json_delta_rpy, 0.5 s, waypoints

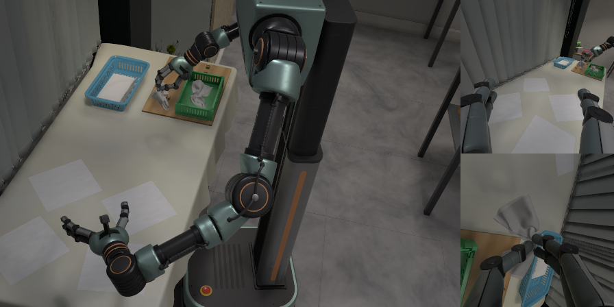R 346 -334 901, 69 13 -71, 70 13 70, 0, tips 0 -14 145, 12 -1 146, -12 0 146. L 490 380 1027, 38 -89 -23, -92 -40 1, 126, tips 0 75 145, 12 -74 147, -12 -74 147. Base. Camera 333 1236 2064, -13 -72 -68, -99 8 11

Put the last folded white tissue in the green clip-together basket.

{"right": {"position": {"x": -0.3, "y": 0.4, "z": 0.1}, "thumb": {"thumb_x": 0.0, "thumb_y": 0.7, "thumb_z": -0.8}, "index": {"index_x": 0.0, "index_y": -0.5, "index_z": -0.5}, "middle": {"middle_x": 0.0, "middle_y": 0.3, "middle_z": -0.2}}, "left": {"position": {"x": -0.3, "y": 0.4, "z": 0.1}, "rotation": {"roll": 0.0, "pitch": -0.1, "yaw": 0.0}}, "base": {"forward": -9.4, "left": 4.7, "turn_left": -16.2}}
